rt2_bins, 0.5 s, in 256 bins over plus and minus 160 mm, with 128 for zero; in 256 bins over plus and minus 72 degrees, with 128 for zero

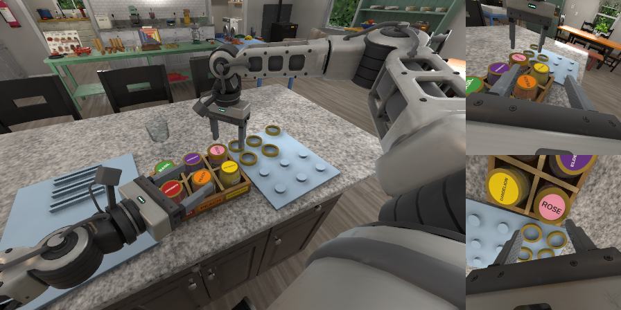R 459 -277 114, 0 -2 -100, 89 45 0, 74. L 359 -121 140, 26 -95 -14, -96 -27 0, 77. Base. Head -35 42. Camera 109 -48 425, 61 -43 -66, -58 -82 0

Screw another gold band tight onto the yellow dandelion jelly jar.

0 116 65 115 129 128 163 83 128 128 128 128 128 128 77 128 128 128 128 128
